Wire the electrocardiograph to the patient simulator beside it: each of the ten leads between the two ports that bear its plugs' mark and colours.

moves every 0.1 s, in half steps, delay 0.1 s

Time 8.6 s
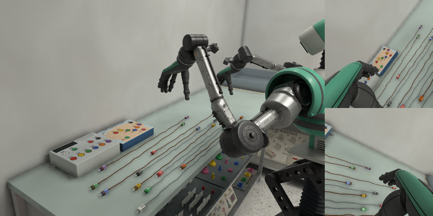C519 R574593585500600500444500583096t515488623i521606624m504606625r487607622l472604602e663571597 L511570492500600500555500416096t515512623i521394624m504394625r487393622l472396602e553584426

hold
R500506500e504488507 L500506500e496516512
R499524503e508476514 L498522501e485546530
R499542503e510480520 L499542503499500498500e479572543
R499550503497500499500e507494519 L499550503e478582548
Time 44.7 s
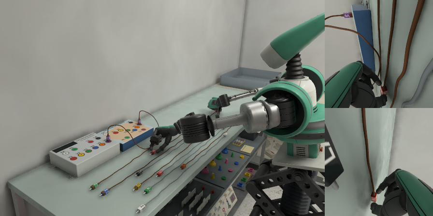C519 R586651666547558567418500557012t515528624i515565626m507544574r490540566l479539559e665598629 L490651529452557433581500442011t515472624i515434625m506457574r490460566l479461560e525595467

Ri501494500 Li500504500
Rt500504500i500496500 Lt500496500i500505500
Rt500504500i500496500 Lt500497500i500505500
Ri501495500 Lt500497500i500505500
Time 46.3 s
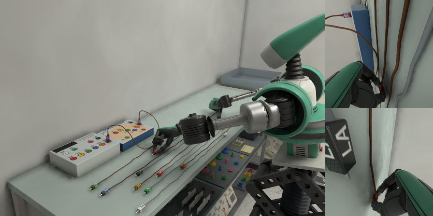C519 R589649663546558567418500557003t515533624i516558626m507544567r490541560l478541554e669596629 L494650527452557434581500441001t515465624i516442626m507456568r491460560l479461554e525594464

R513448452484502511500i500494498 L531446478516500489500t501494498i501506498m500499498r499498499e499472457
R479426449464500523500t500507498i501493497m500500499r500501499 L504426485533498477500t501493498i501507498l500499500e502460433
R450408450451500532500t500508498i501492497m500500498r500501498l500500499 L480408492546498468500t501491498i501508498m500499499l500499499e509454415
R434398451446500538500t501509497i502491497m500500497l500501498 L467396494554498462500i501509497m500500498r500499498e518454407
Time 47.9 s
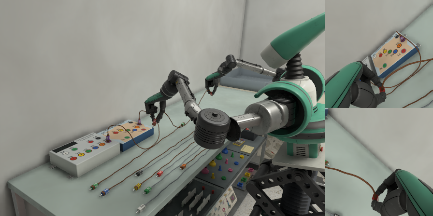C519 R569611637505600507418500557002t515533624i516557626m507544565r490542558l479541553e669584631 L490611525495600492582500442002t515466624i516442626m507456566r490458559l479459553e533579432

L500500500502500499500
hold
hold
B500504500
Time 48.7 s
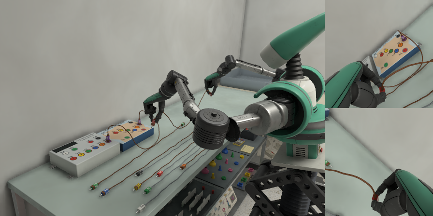C519 R567611635504600507418500557002t515533624i516557626m507544566r490542558l478540553e666584628 L488610522495600493582500442002t515466624i516442626m507456566r490458559l479459553e530579429

B505551500
R499498496 B506558500
B507563500
B507566500
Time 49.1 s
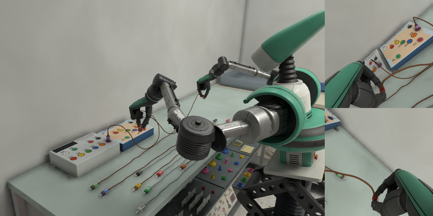C519 R551611616505600507418500557002t515533624i516557626m507544566r490542558l478540553e648584608 L472610504495600493582500442002t515466624i516442626m507456566r490458559l479459553e512579408

B507568500
B507569500
B508568500
B507564500
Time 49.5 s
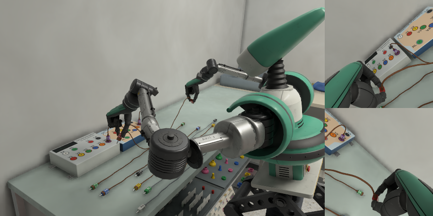C519 R532611595505600507418500557002t515533624i516557626m507544566r490542558l478540553e630584586 L453611482495600493582500442002t515466624i516442626m507456566r490458559l479459553e493579387

B507560500
B506554499
B505546499
B503537500
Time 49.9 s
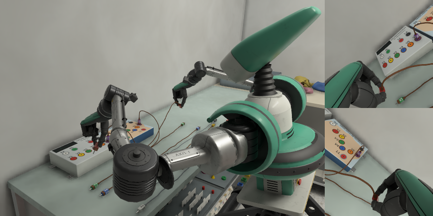C519 R517611578505600507418500557002t515533624i516557626m507544566r490542558l478540553e618584572 L438611466495600493582500442002t515466624i516442626m507456566r490458559l479459553e481579373

B503527501
B502517500
hold
hold
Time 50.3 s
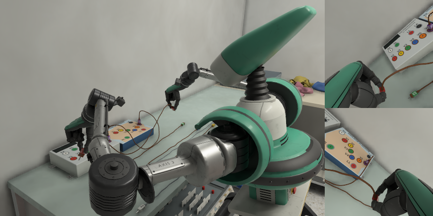C519 R509611569505600507418500557002t515533624i516557626m507544566r490542558l478540553e610584563 L430611456495600493582500442002t515466624i516442626m507456566r490458559l479459553e473579364

hold
hold
hold
R495498496 L499500498502500499500
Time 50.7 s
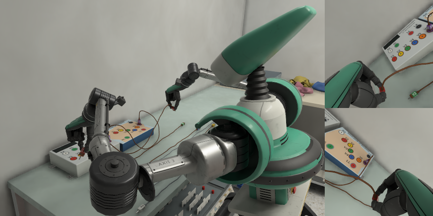C519 R509611569505600507418500557002t515533624i516557626m507544566r490542558l478540553e610584563 L431611457495600493582500442002t515466624i516442626m507456566r490458559l479459553e473579364

R486498490499500508500 L497498502510500500500
R470500482495500518500 L494498509523500501500
R444500466491498533500 L487498516540502501500
R417500451489498547500 L481498521557502501500
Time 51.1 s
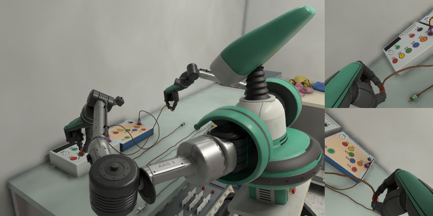C519 R506611567499600506418496557003t515533624i516557626m507544566r490542558l478540553e609585563 L430611458495600500582504442002t515466624i516442626m507456566r490458559l479459553e474579362

R400500441488498555500t502506499m500500501r500500501 L476498524570502502500t501494498l500500501
R393502436487498558500t502507498i500493497 L474498526576502503500t501493498i501507497
R390504438487498558500t502508498i501492497m500500499r499500499l501501499 L474500528576502503500t501492498i501508497m500499499r500499499l500500499
R388508445489496557500t501509497i501491497m500501498r499501498e448558485 L471502532571502504500t501491497i501510496m500499498r500499498l500499498
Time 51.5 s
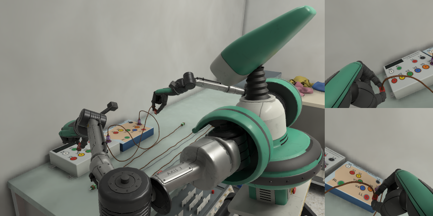C519 R483611554460591496424469558002t516533624i516557626m507544567r490542559l478540554e601595562 L424610465494587550581533451002t515466624i516442626m507456566r490458559l478459554e482581351

R383510465493496549500t501510497i501490497m500500497l500501498e432558480 L471506542558502506500t502489497
R377512492497498537500t501511496i502489496m500500498r500501498e416552474 L470512551542504504500t502488496i502511496m500500498r499499498
R377520520495500518500e404534472 L467520557522502499500m500500498l500500499
R387526538492500503500m500501499l500500499e404508472 L463524558505500494500
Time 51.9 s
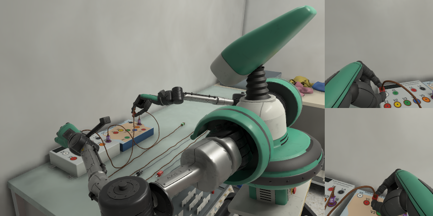C519 R457612548435575490435452558002t516534624i516557625m507544564r490543557l478542552e585604557 L419611476494563577579551465001t515465624i516442625m507455564r490457557l478459552e479588357

R420532536481502491500e426490481 L468524545490498482500r500500499
R456534528470502485500 L475526527480498472500
R475538523465502481500 L477528516477500467500
R476540522463502479500 L479532515475500464500
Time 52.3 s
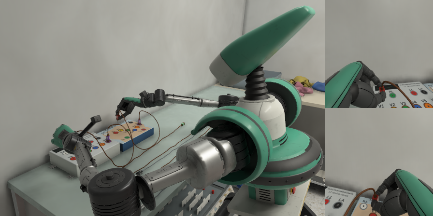C519 R443620554441578478432467565002t516533624i516556625m507545563r490543556l478542551e572602554 L412617484503569572585536462001t515465624i516442626m507455563r490457556l478459551e472584367

R476552522457502474500 L477544516470500457500
R481552518459500477500 L482548515471500459500
R490536510474500487500 L490534510484502477500
R498518504t501510497i501492497 L500516503494500492500t501491497i501510497
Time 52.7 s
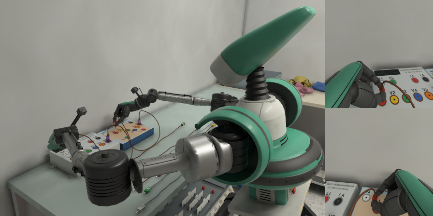C519 R439630557454577456429497570002t516533624i516556625m507545563r490543556l478542551e564600550 L409626486523578558591504458001t515465624i516442626m507455563r490457556l478459551e467582378

Rt500506499i500495499 L503504498t501494498i501506498
Rt500505499i500496499m499499501r500500501l501500501 Lt501495499i501505499m500500501r500500501l501500501
Rm499499502r500499502l501499502 Lm500500502r500501502l501500502
R500500500i501495498m500499503 Lm500501503
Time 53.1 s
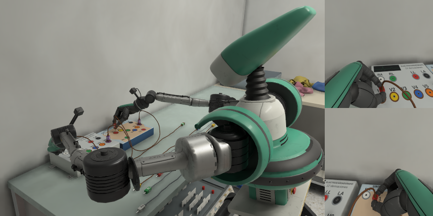C519 R439631557454577455429499570003t515533624i516557626m507545564r490543557l478542551e563601550 L409627486524578557591503458002t515466624i516442626m507455563r490457557l478459551e467583378

Rt501505499r500499502l501499502 Lr500501502
hold
L500496500
R502498499
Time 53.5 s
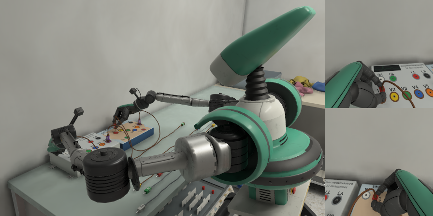C519 R439631557454577455429499571003t515533624i516557625m507544566r490542559l479540554e563601550 L409627486524578557591503458002t515466624i516441626m507456566r490458559l478459553e467583378

hold
hold
R501502502502500496500 L503502500497500500500
R501506502503500493500 L503506500
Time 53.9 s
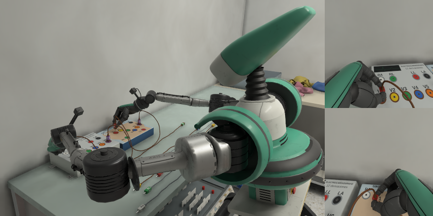C519 R439631557455577456429499571003t516533624i516557625m507544566r490542559l479540554e563600550 L409627487524579557591503458002t515466624i516441626m507456566r490458559l478459553e467583378

R501506502 L503508500497500500500
R501508502 L503510500
R501508502 L501508502
R502508499 L500506500
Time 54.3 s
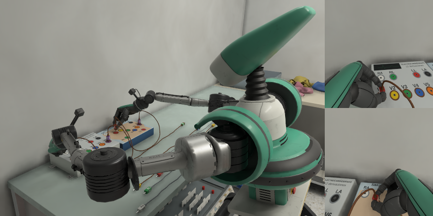C519 R439633558456578456429500571003t516533624i516557625m507544566r490542559l479540554e563600549 L409629487524579556591502458002t515466624i516441626m507456566r490458559l478459553e467583379

R502506499 L500506500
R500504500503500498500 L502506499498500501500
R499502498512500489500 L504502502486500505500
R497498495521500478500 L503500505474500511500
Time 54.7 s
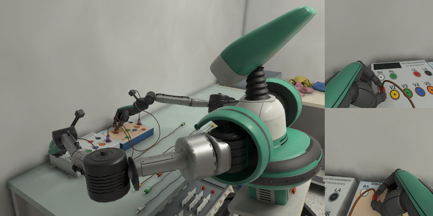C519 R439634557458581459429499570003t516533624i516557625m507544566r490542559l479540554e562600549 L409630487523582553591502458002t516466624i516441626m507456566r490458559l478459553e467583379

R495498496526500472500 L503498508467500516500t501494498i501507498l500501501
R495498496528500473500 L501498504467498516500t501495498i500506498
R496498498517502483500e475474488 L501500502478498511500t500494498i500507498
R500498500507502493500 Li500505498
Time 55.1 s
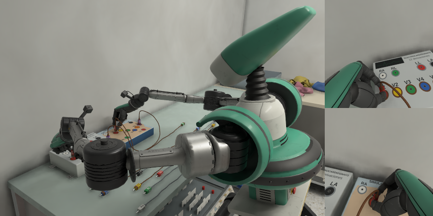C519 R439634557473592473429500571003t516533624i516557625m507544566r490542559l479540554e555594546 L409630487514592535591502458002t516466624i516442626m507456566r490458559l478460554e465579384

L500500500t500494499
R500500500 Li501506498
Lt500495499i501505499m500500501
hold
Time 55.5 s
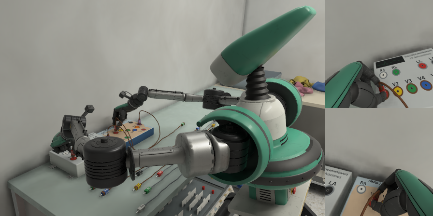C519 R439634557474593474429500571003t516533624i516557625m507544566r490542559l479540554e555593546 L409630487514593535591502458002t516466624i516442626m507456566r490458559l478460554e465579384

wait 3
R500502500
hold
hold
Rt499509498i501493498m500500501 Lt500493498i501507498
R499502498t500513496i502488496m499500500r500500499l500501499 Lt501488496i502512496m500500499
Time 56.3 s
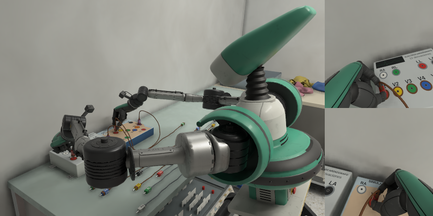C519 R439634557473593474429500571003t516533624i516557625m507544566r490542559l479540554e555593546 L409630487514593535591502458002t516466624i516441626m507456567r490458559l478460554e465579384

Rt501518493i503483493m500500498r500501498 Lt501485495i502515494m500499498r500499499l501499499
Rt502521492i504479491l500501498 Lm500500497r500499498l501499498
R500506500t502523490i504477489m500501497r500501498 L500504500t501485495i502515494m500499497
R500510500t502526489i505474488 L500510500r500499498l500499498
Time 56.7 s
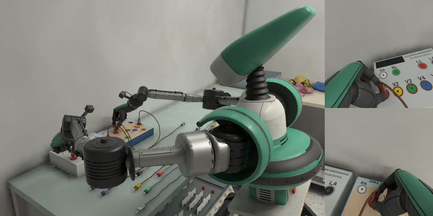C519 R439634557473593474429500571001t516535624i516557625m507544565r490543557l478541552e555594546 L409630487514593535591502458001t516465624i516442625m507456565r490458558l479459553e465579384

R500514500t503529487i506471485 L500514500t501483494i503516494
R500516500t503530486i506470484 L500518500499500498500t502480492i504519492
R498512501r500500499l500500499 Lt502477491i504522491r500500499
L498512501t502474489i503526488
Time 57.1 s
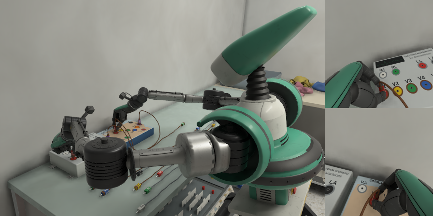C519 R439636557473593474429499571001t515535624i516557625m506545563r490543557l478541552e555594546 L410632487514593535591502458000t516464624i519442626m507455563r490457556l478458551e465579384

R500510500 Lt503473488i502529486
Lt504470486i504532484
Lt505470486
hold
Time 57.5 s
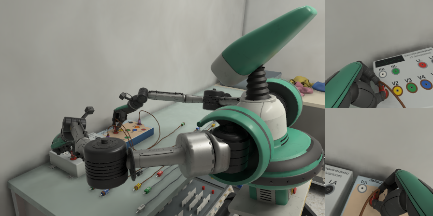C519 R439636557473593474429499571001t515536624i516557625m506545563r490543556l478541551e555594546 L409632487514592535591502458000t515464624i517442626m507455563r490457556l478458551e465579385

Rt504531485i506468482 Lt505468484i506533482
Rt504533484i507466481 Lt506466483i507535480
Rt504533483
Ri507466480
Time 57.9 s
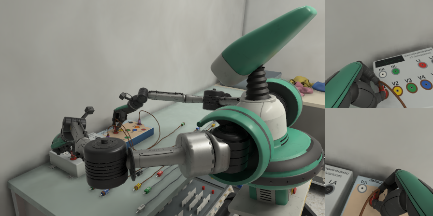C519 R439636557473593474429499571000t515536624i516557625m506545563r490543556l478541551e555594546 L409632487514592535591502458000t515463624i516442626m507455563r490457556l478458551e465579385

R500512500 L500512500
R501516502 L499516498
R501520502 L499520498
R501524502 L500524497
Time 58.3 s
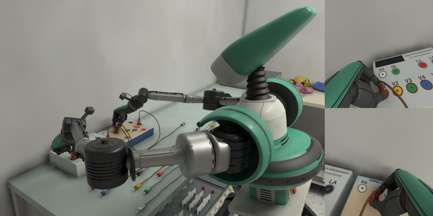C519 R439636557472593474429499571000t515536623i516557625m506545563r490543556l478541551e555595546 L409632487514592536591503458000t516464624i516443626m507455563r490457556l478458551e465580385

R500528500 L502528499
R500530500 L500532500
R500528500 L499534498
L500534497
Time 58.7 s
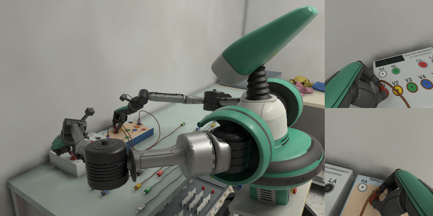C519 R439637557472592474429498571000t516536623i516557625m506545563r490543556l478541551e555595546 L409634487513592536591503458000t517464624i516443626m507455563r490457556l478458551e465580385

hold
Lt502466483i507536480
hold
L500526500
R501518502 L500518500
R501508502t503528487i506470484 L501508502t502471486i506532483
R501506502t501512496i502486495 L501504502t500487496i502514495
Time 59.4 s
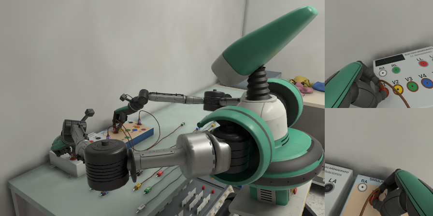C519 R439637557472593474429499571000t516536623i516557625m506545563r490543556l478541551e555595546 L409633487514592536591503458000t517464624i516442626m507455563r490457556l478458551e465580384

R501506502t500499500i500501500 Lt500501500i500499500
L502504499
Rt500499500i500502500 Lt500501500i500499500
R500504500t500499500i500502500 Lt500502500i500499500
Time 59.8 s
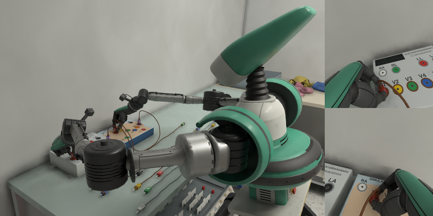C519 R439638557473593474429500571004t516534624i516559626m506545563r490543556l478541551e555595546 L409634487514593535591502458003t517465624i516440626m507455563r490457556l478458551e465580384

Rt500496500i499504500m500500501r500500501 Lt500504500i500496500m500500501r500500501
Rt499494500i499506500m500501503r500497503l500499501 Lt499507500i499494499m500499503r500501502l500500503
Rm500499506r500498506l501498505 Lt499505500m500501506r500502506l501502505
Rt500498501i500502500m500497506l501499504 Lt498503500i499498499m500501504r500501504l501503505
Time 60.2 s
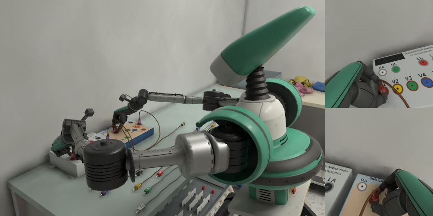C519 R439638557473593474429500571012t515528624i515565626m506546566r490540559l478540552e555595546 L410634487514593535591502458011t517471624i516435625m507455566r490458558l478459553e465580384

Rm500498506r500500503l501499506 Lm499502506r500503504l501502505
Rm500500505r500500502 Lm499501505r500502503l500500503
Rr500500502l500499504 L500498500m499500505r500501503l500500502
R500498500m500500502r500500502l500500502 Lm500500502r500500502l500500502
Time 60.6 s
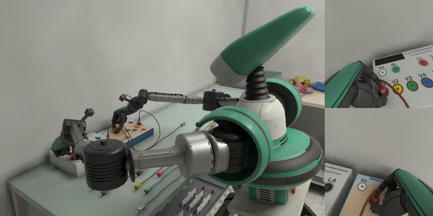C519 R439638557473593474429500571011t515528625i515565626m507544573r490540563l479539558e555595546 L409634487515593535591502458011t515472624i515434625m506457572r490461563l479460558e465580384

Rm500500502r500500502 L500496500m500500502r500500502
R503488500r500500502 L500490497m500500501r500500502
R505478504r500500502 L499478496r500499501
R510454508 L498454490r500499501
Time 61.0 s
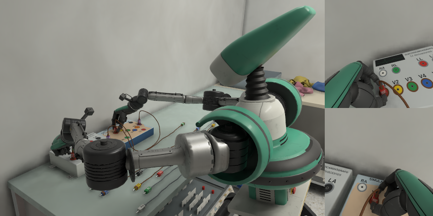C519 R439635557473593474430500571011t515528625i516565626m507544574r490540565l479539559e556594546 L409632486514593535591502458011t515472624i515434625m506457574r490460566l479461560e465580384

R515434511502498499500 L498434487498502501500
R539426524511496492500e524462527 L503430480487502506500
R570438536522494482500e543460536 L510442476475502513500
R596456550530494474500e559464542 L519460475464502518500
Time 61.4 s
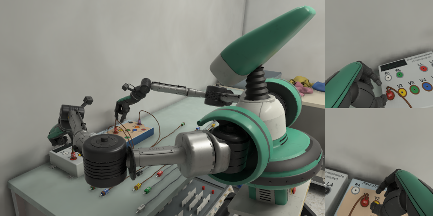C519 R447622562479596481428498569011t515528625i516565626m507544575r490540566l479539559e561588551 L409619482510596527590502457011t515472624i515434625m506457574r490460566l479461560e466575382

R611470557537492469500 L524476476457504523500e500466510
R617480559540490467500 L526486474453504523500e499470516
R619482558541490464500 L524486476453504523500e499468520
R619484558541490464500 L526488474451504525500
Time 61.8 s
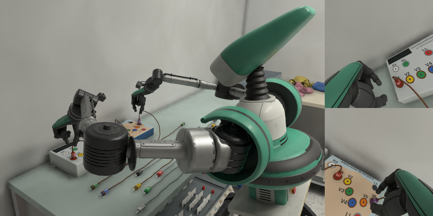C519 R471617575501600508423496564011t515528625i516565626m507544575r490540566l479539559e575582559 L413615476494600496589503454011t515472624i515434625m506457574r490460566l479461560e466568384

R619484558541490464500 L526490474451504525500
R620486560541490464500 L526492474453504523500
R620486560542490466500 L526490474453504523500
R619486558540490467500 L526492474453504523500
